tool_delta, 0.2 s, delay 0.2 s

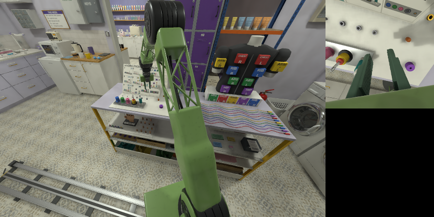R -138 502 882, -3 100 6, 96 1 29, 30. Base. Head -16 40. Camera 1495, 0 64 77, 100 0 0

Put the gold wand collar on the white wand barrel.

R516596500503505459500 B500500500 E500500
